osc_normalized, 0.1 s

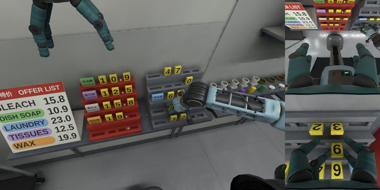R 455 -254 899, 39 0 -92, 0 100 0, 59, tips 18 -38 131, 19 37 131, -19 35 131, -19 -9 132. L 418 67 1289, 0 0 -100, 0 -100 0, 112, tips 19 66 131, 19 -66 131, -19 -66 131, -19 66 131. Base. Head -11 49. Camera 130 -17 1421, 65 -13 -75, -20 -98 0

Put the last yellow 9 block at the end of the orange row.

[0.001, 0.001, 0.019, 0.000, 0.000, 0.000, -0.05, 0.000, 0.000, 0.000, 0.000, 0.000, 0.000, 0.000, 0.000, 0.000, 0.000, 0.000, 0.000, 0.000, 0.000, 0.000, 0.000, 0.000, 0.000, -1.00, 0.000, 0.000, 0.000, 0.000, 0.000, 0.000, 0.000, 0.000, 0.000, 0.000, 0.000, 0.000, 0.000, 0.000, 0.000, 0.000, 0.000]
